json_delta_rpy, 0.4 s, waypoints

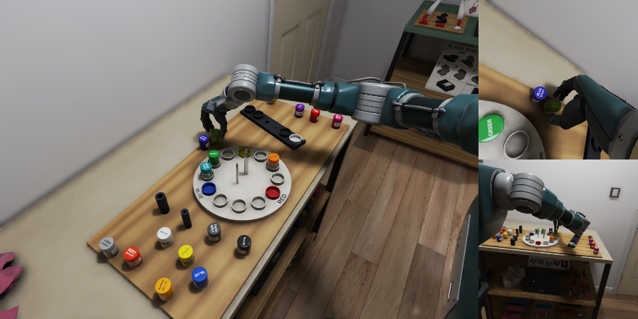R 695 -224 57, 1 0 -100, 99 -12 1, 37, tips 15 21 125, 24 72 126, 6 73 126, -10 40 66, -22 40 59. Base. Camera 233 289 609, 42 -57 -71, -82 -58 -1

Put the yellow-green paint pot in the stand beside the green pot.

{"arm": {"position": {"x": -0.5, "y": 0.4, "z": -11.1}, "rotation": {"roll": 0.1, "pitch": -0.1, "yaw": 0.0}, "grip": 0.10, "thumb": {"thumb_x": 0.8, "thumb_y": 10.8, "thumb_z": -2.2}, "index": {"index_x": -0.1, "index_y": -12.1, "index_z": -1.5}, "middle": {"middle_x": 0.0, "middle_y": -9.4, "middle_z": -1.2}, "ring": {"ring_x": 0.0, "ring_y": 0.9, "ring_z": -0.3}, "little": {"little_x": -0.1, "little_y": 0.2, "little_z": -0.5}}, "base": {"forward": -0.6, "left": -0.9, "turn_left": 0.0}}
